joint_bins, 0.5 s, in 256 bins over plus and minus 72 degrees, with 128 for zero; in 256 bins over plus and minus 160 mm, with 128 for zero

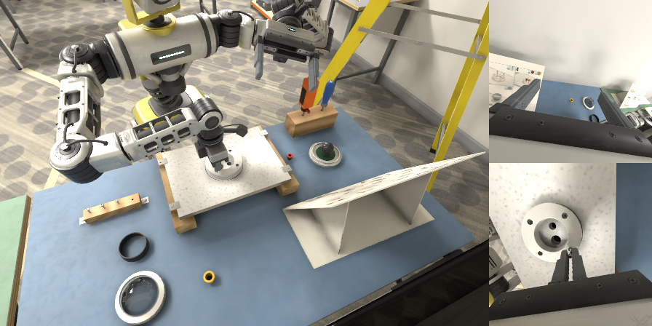R joints 79 20 -83 108 -97 93 3, 362 -10 108, -4 6 -100, 99 -11 -4, 8. L joints 77 56 -40 128 69 -67 -128, 462 128 410, 76 -54 -35, -47 -84 26, 110. Torso joints 408. Base. Camera 814 -197 705, -54 34 -77, 53 85 1

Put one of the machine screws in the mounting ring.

126 128 126 128 126 126 128 0 128 128 128 128 128 128 128 255 128 128 128 128
